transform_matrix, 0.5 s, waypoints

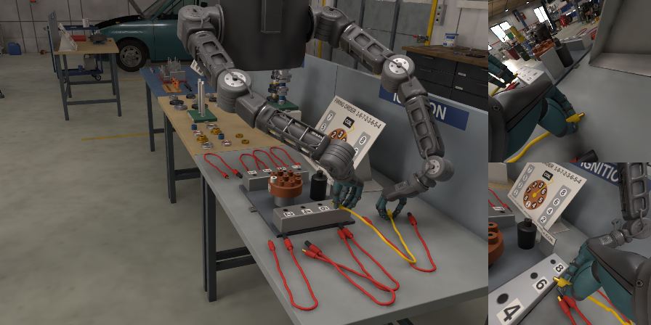R 501 85 901, -15 -6 -99, -33 94 -1, 10, tips 15 31 125, 21 55 126, 4 56 126, -14 51 122. L 476 300 815, -13 7 -99, 51 86 -1, 13, tips 15 -32 125, 21 -60 126, 4 -61 125, -12 -59 121. Base. Camera 1448 -568 1500, -87 31 -39, 33 94 2
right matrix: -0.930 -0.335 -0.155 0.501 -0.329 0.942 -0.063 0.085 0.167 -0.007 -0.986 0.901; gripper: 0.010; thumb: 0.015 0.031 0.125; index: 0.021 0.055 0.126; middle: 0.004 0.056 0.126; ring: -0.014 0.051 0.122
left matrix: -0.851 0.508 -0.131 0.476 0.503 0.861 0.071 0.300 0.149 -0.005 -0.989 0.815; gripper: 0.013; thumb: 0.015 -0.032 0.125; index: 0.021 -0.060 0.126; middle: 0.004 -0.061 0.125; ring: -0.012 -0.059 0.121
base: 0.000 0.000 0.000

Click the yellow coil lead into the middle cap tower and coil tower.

right matrix: -0.930 -0.334 -0.154 0.501 -0.328 0.943 -0.063 0.085 0.166 -0.008 -0.986 0.901; gripper: 0.000; thumb: 0.016 0.051 0.119; index: 0.020 0.043 0.121; middle: 0.005 0.050 0.123; ring: -0.012 0.049 0.122
left matrix: -0.853 0.506 -0.130 0.475 0.500 0.862 0.081 0.302 0.153 0.004 -0.988 0.811; gripper: 0.000; thumb: 0.017 -0.057 0.115; index: 0.020 -0.043 0.120; middle: 0.004 -0.055 0.122; ring: -0.012 -0.054 0.121
